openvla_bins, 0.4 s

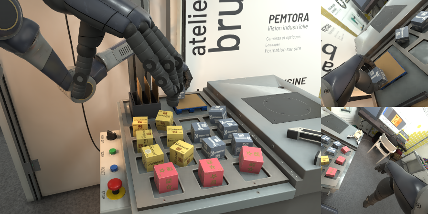R -45 -22 309, 2 90 44, 100 0 -5, 96, tips 15 -12 123, 21 106 124, 4 106 125, -13 107 122, -28 104 102. L 70 -78 985, 2 86 51, -99 11 -14, 42, tips 16 -19 124, 21 -76 125, 4 -76 125, -13 -75 121, -28 -72 109. Base. Camera 1157, -2 -90 -44

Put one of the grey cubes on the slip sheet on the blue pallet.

128 128 128 128 128 128 255 128 128 128 128 128 128 128 128 128 128 128 128 128 128 128 128 133 125 162 130 131 73 127 131 130 127 125 129 128 128 128 129 127 128 128 128 128 128 128 128
